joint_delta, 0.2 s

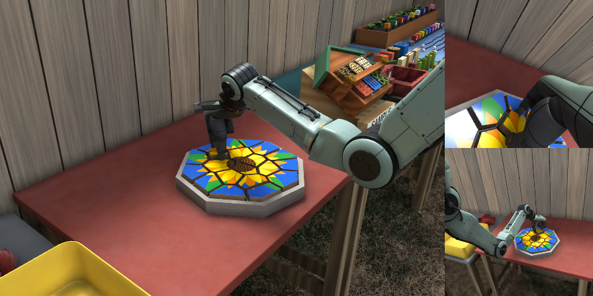R joints 7 24 82 -17 -73 28, 728 -124 67, 0 -1 -100, 82 -58 0, 25, tips 19 24 149, 20 84 150, 8 54 76, -14 51 68. Torso joints 728. Base. Camera 96 667 606, 54 -70 -47, -79 -61 0

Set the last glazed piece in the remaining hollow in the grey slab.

R500501499500500500501t500500500i500501500m500499501r500499501 B500500500
